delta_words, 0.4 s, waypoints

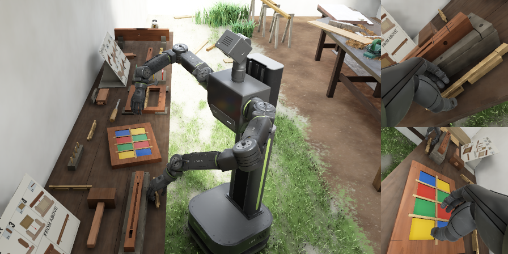R -248 925 1539, 0 100 0, -21 0 -98, 40, tips 13 13 105, 18 65 105, 4 66 105, -11 66 102, -23 68 92. L -121 1045 1037, -1 100 0, 98 1 19, 29, tips 13 -18 105, 18 -61 105, 3 -59 105, -10 -61 102, -23 -63 92. Base. Camera 1076, 1 55 83, 100 -2 0

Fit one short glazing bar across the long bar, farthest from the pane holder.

R left 1 down 1 open 1t500500500i500500500m500500500r500500500l500500500 L down 18 tipaway 0 close 10t500495500i500505500m500505500r500505500l500505500 B500500500
